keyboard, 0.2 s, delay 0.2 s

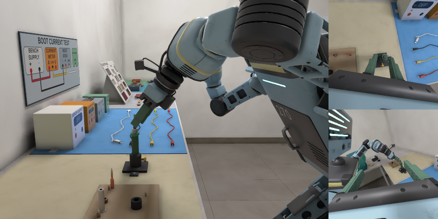R 136 -21 1117, -26 8 -96, -96 12 27, 110. L -70 189 754, -56 81 19, 32 0 95, 32. Camera 336, 0 21 98, 100 0 0

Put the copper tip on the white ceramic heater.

L> a6 f18 s39 q4
